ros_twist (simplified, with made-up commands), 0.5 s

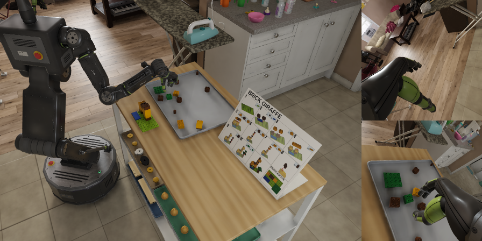R 113 -648 110, -1 1 -100, 96 -28 -1, 42, tips 15 18 124, 24 75 126, 7 76 125, -10 41 65, -21 39 59. L 443 258 335, 0 0 -100, -100 0 0, 96, tips 15 12 123, 21 -106 124, 4 -106 125, -13 -107 122, -28 -104 102. Base. Camera -1135 -978 1070, 71 15 -69, 20 -98 0

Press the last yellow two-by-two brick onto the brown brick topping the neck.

right_twist: {linear: {x: 0.129, y: -0.060, z: -0.091}, angular: {x: 0.00, y: 0.01, z: 0.40}}
right_gripper: {position: 0.042}
right_thumb: {thumb_x: 0.000, thumb_y: 0.000, thumb_z: 0.000}
right_index: {index_x: 0.000, index_y: 0.000, index_z: 0.000}
right_middle: {middle_x: 0.000, middle_y: 0.000, middle_z: 0.000}
right_ring: {ring_x: 0.000, ring_y: 0.000, ring_z: 0.000}
right_little: {little_x: 0.000, little_y: 0.000, little_z: 0.000}
left_twist: {linear: {x: 0.002, y: -0.002, z: -0.001}, angular: {x: 0.00, y: 0.00, z: 0.00}}
left_gripper: {position: 0.096}
left_thumb: {thumb_x: 0.000, thumb_y: 0.000, thumb_z: 0.000}
left_index: {index_x: 0.000, index_y: 0.000, index_z: 0.000}
left_middle: {middle_x: 0.000, middle_y: 0.000, middle_z: 0.000}
left_ring: {ring_x: 0.000, ring_y: 0.000, ring_z: 0.000}
left_little: {little_x: 0.000, little_y: 0.000, little_z: 0.000}
cmd_vel: {linear: {x: 0.000, y: 0.000}, angular: {z: 0.000}}
